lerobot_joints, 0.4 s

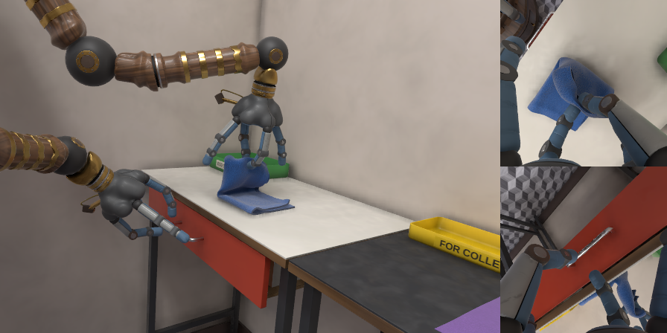R joints -6 -14 -42 88 -60 -52 73, 479 79 757, 79 -1 -62, 62 0 79, 34, tips 0 -27 179, 146 0 157, 0 27 179, -146 0 157. L joints -18 30 -7 74 -8 -109 -73, 698 44 910, -1 21 -98, 9 97 21, 3, tips 0 2 178, 118 0 176, 0 -21 176, -116 0 177. Torso joints 521. Base. Camera 94 -779 1096, 59 79 -19, 81 -58 8
{"right_j1.pos": -5.8, "right_j2.pos": -13.8, "right_j3.pos": -42.3, "right_j4.pos": 88.4, "right_j5.pos": -59.9, "right_j6.pos": -51.6, "right_j7.pos": 72.8, "right_grip.pos": 17, "right_thumb_x.pos": 0.0, "right_thumb_y.pos": -26.5, "right_thumb_z.pos": 179.0, "right_index_x.pos": 146.2, "right_index_y.pos": 0.0, "right_index_z.pos": 157.5, "right_middle_x.pos": -0.1, "right_middle_y.pos": 26.7, "right_middle_z.pos": 179.1, "right_ring_x.pos": -146.1, "right_ring_y.pos": 0.0, "right_ring_z.pos": 157.2, "left_j1.pos": -18.4, "left_j2.pos": 29.9, "left_j3.pos": -6.5, "left_j4.pos": 73.9, "left_j5.pos": -8.1, "left_j6.pos": -109.0, "left_j7.pos": -73.4, "left_grip.pos": 2, "left_thumb_x.pos": 0.0, "left_thumb_y.pos": 2.1, "left_thumb_z.pos": 177.6, "left_index_x.pos": 117.5, "left_index_y.pos": 0.0, "left_index_z.pos": 176.3, "left_middle_x.pos": -0.4, "left_middle_y.pos": -20.6, "left_middle_z.pos": 176.4, "left_ring_x.pos": -115.6, "left_ring_y.pos": -0.2, "left_ring_z.pos": 177.0, "t1.pos": 520.6, "forward.pos": 0.0, "left.pos": 0.0, "turn_left.pos": 0.0}

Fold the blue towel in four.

{"right_j1.pos": -5.9, "right_j2.pos": -13.8, "right_j3.pos": -42.2, "right_j4.pos": 88.4, "right_j5.pos": -59.9, "right_j6.pos": -51.6, "right_j7.pos": 72.8, "right_grip.pos": 17, "right_thumb_x.pos": 0.0, "right_thumb_y.pos": -27.0, "right_thumb_z.pos": 179.1, "right_index_x.pos": 146.0, "right_index_y.pos": 0.0, "right_index_z.pos": 157.9, "right_middle_x.pos": -0.1, "right_middle_y.pos": 27.2, "right_middle_z.pos": 179.0, "right_ring_x.pos": -145.9, "right_ring_y.pos": 0.0, "right_ring_z.pos": 157.6, "left_j1.pos": -22.5, "left_j2.pos": 33.7, "left_j3.pos": -7.9, "left_j4.pos": 61.8, "left_j5.pos": -8.8, "left_j6.pos": -103.3, "left_j7.pos": -67.5, "left_grip.pos": 0, "left_thumb_x.pos": 0.0, "left_thumb_y.pos": -18.9, "left_thumb_z.pos": 162.2, "left_index_x.pos": 115.7, "left_index_y.pos": 0.0, "left_index_z.pos": 177.0, "left_middle_x.pos": -0.5, "left_middle_y.pos": 7.7, "left_middle_z.pos": 158.7, "left_ring_x.pos": -115.4, "left_ring_y.pos": -0.2, "left_ring_z.pos": 177.1, "t1.pos": 520.6, "forward.pos": -0.1, "left.pos": 0.0, "turn_left.pos": 0.0}
